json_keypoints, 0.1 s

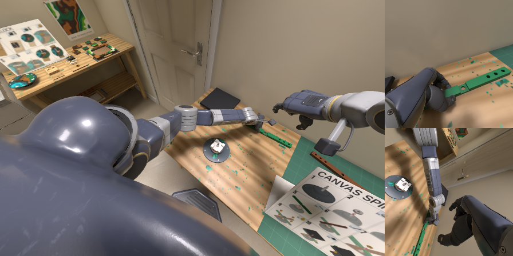R 481 -79 333, 38 -13 -91, 31 95 0, 47, tips 15 5 124, 14 89 125, 6 43 74, -10 40 66, -21 39 59. L 659 -65 18, 2 -41 -91, -100 3 -3, 7, tips 16 -32 124, 15 -64 125, 6 -44 71, -10 -40 62, -21 -39 56. Base. Head 34 57. Camera 92 38 676, 44 30 -84, 56 -83 0
{"right": {"points": [435.1, -63.9, 443.1, 470.7, -110.7, 333.3, 491.6, -47.5, 333.3], "thumb": [14.7, 4.6, 124.4], "index": [14.5, 89.0, 125.3], "middle": [6.1, 43.5, 74.0], "ring": [-9.9, 40.0, 65.7], "little": [-21.0, 38.9, 59.5]}, "left": {"points": [657.0, -16.1, 127.4, 645.7, -64.5, 17.4, 672.5, -65.4, 18.3], "thumb": [15.6, -31.9, 123.7], "index": [15.3, -63.9, 125.1], "middle": [6.4, -43.6, 70.6], "ring": [-9.6, -40.2, 62.5], "little": [-20.7, -39.3, 56.5]}, "base": [0.0, 0.0, 0.000], "head": [0.596, 1.000]}

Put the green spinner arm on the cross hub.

{"right": {"points": [435.0, -63.8, 443.1, 470.6, -110.8, 333.4, 491.5, -47.3, 333.4], "thumb": [14.7, 4.9, 124.4], "index": [14.5, 88.3, 125.3], "middle": [6.1, 43.6, 73.8], "ring": [-10.0, 40.1, 65.2], "little": [-20.9, 39.0, 58.6]}, "left": {"points": [649.9, -10.1, 143.5, 642.1, -59.0, 33.7, 662.1, -59.7, 34.4], "thumb": [20.1, -66.7, 106.4], "index": [22.4, -27.7, 107.0], "middle": [6.4, -43.6, 68.4], "ring": [-9.6, -40.2, 59.5], "little": [-20.4, -39.3, 55.3]}, "base": [0.1, 0.0, 0.000]}
